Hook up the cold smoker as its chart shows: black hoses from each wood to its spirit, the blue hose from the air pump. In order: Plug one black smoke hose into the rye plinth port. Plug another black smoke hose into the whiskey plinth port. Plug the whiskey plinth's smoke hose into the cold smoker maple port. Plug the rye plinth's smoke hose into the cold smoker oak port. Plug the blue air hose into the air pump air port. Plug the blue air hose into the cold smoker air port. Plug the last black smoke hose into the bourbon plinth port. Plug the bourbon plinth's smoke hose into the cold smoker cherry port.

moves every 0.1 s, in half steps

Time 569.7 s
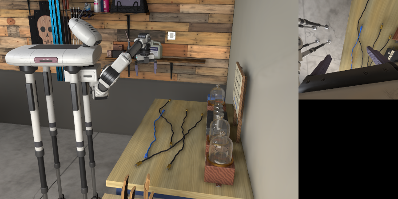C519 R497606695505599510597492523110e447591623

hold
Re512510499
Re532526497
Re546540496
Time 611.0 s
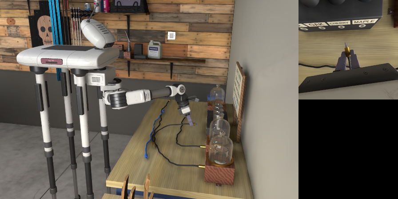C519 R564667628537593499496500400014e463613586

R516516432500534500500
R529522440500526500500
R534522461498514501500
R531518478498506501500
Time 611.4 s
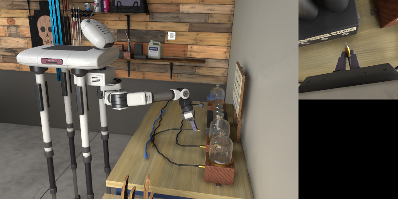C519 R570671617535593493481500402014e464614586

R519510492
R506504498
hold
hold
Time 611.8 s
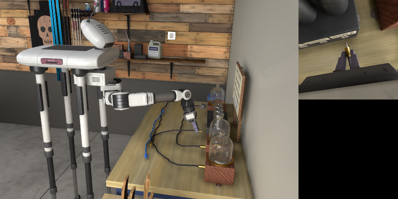C519 R571672617536593492480499402014e466614587

hold
R506502498
R511502495
R515502494502500499500
R517500496
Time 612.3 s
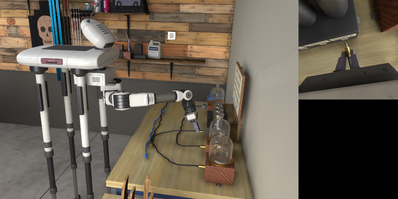C519 R573672616536593493480500402014e467615587

R516500498
R515500497
R509500499
hold
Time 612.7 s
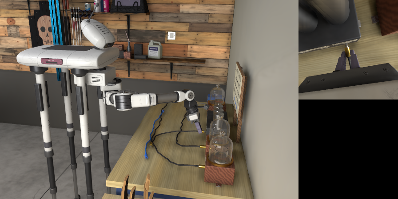C519 R576672616536593493480501402014e469616587

hold
R509498499
R517498496499500498500
R524498495499500496500
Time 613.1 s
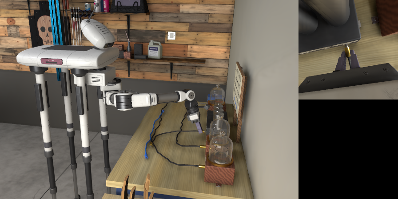C519 R576672616535593493480500402014e470616588

R529498492499500491500
R529496492497500490500
R533496491
R533496491497500490500
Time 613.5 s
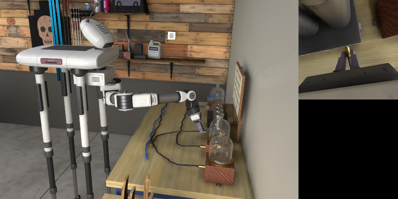C519 R578672615536593493480500402014e472616588

hold
hold
R514498495498500494500
R503498498499500498500
R497498500500500500500
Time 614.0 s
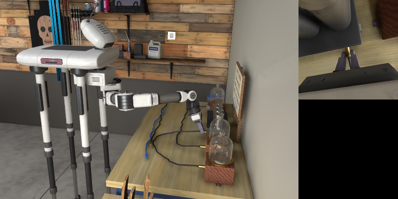C519 R579672615536593493480500402014e472616588

R496500501501500502500
R496500501
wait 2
R498500501500502500514
R500500500
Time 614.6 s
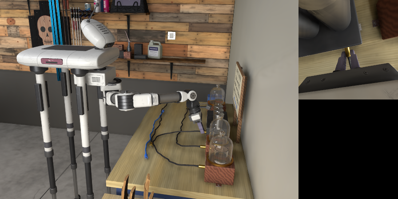C519 R579672615536593493480500402014e472616588

R500498500500500500500
hold
R500500500
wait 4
R488488504
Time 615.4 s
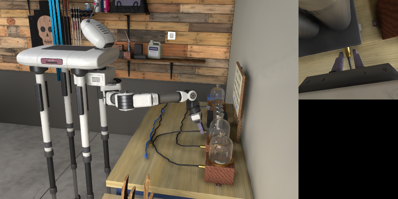C519 R579672615536593493480500402028e472616588

R475474510
R459458529500496500500
R452452549500488500503
R459458574500476500500
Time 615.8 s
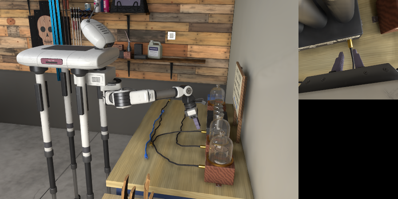C519 R572665620536593494483500401028e467611588

R473470586500466500500
R488486593500460500500
R496494591500460500503
R502498592500460500500
